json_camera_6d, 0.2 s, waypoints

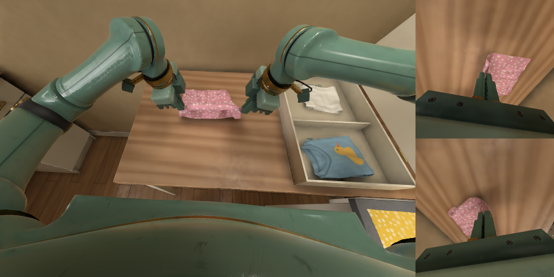R 122 -96 445, -25 29 93, -7 95 -31, 3. L -89 -107 449, 18 31 93, 4 -95 31, 3. Base. Head 3 64. Camera 460, 0 -44 -90
{"right": {"position": [0.122, -0.096, 0.445], "rotation": [0.966, 0.145, 0.215, -0.073, 0.947, -0.312], "gripper": 0.003}, "left": {"position": [-0.089, -0.107, 0.449], "rotation": [-0.983, 0.023, 0.183, 0.036, -0.950, 0.310], "gripper": 0.003}, "base": [0.000, 0.000, 0.000], "head": [0.057, 1.109]}

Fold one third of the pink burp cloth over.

{"right": {"position": [0.121, -0.073, 0.451], "rotation": [0.966, 0.150, 0.211, -0.070, 0.936, -0.345], "gripper": 0.000}, "left": {"position": [-0.089, -0.085, 0.455], "rotation": [-0.983, 0.026, 0.182, 0.037, -0.940, 0.338], "gripper": 0.005}, "base": [0.000, 0.000, 0.000], "head": [0.057, 1.109]}
